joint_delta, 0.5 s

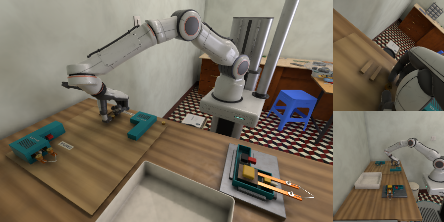R joints 30 53 63 -62 113 104, 540 -399 7, 0 0 -100, -97 -24 0, 13, tips 24 42 155, 24 91 157, 9 62 106, -14 57 94, -30 56 85. Torso joints 479. Base. Camera 925 174 433, -71 -48 -51, -57 82 0

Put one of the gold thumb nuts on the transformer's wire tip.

R500499502501498501494t500505500i501495500m500500500r500500500l500500500 B500500500
